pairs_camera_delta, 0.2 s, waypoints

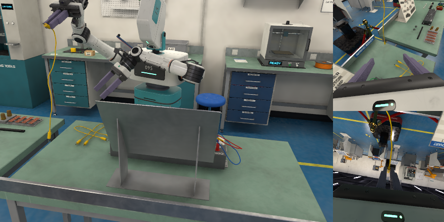R -461 -341 1063, -23 69 -69, 97 14 -18, 12. L -319 -91 1291, -70 71 -7, -46 -36 81, 108. Base. Camera 725, 3 -92 -39

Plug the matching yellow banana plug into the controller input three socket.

R: position x=+0 y=+0 z=+0 rotation rx=+0.8 ry=+0.2 rz=-0.1 grip=-12 | L: position x=+1 y=+0 z=+0 rotation rx=+0.0 ry=+0.0 rz=+0.1 | base forward=-1 left=+0 turn_left=+0.0
